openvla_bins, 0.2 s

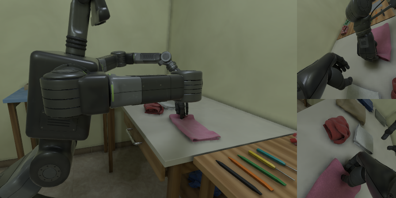R 172 93 912, 1 100 8, -24 -8 97, 3, tips 15 31 125, 21 51 125, 4 49 126, -12 48 122, -27 49 109. L 195 -50 1015, 4 98 21, -82 -9 56, 25, tips 15 -27 124, 21 -67 125, 4 -67 125, -12 -67 122, -28 -69 109. Base. Camera 1139, 4 -96 -26

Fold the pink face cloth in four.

128 129 127 127 128 127 0 130 139 121 127 122 125 128 124 126 128 128 128 128 128 128 128 128 128 128 128 128 67 128 128 128 128 128 128 128 128 128 128 128 128 128 128 128 128 128 128
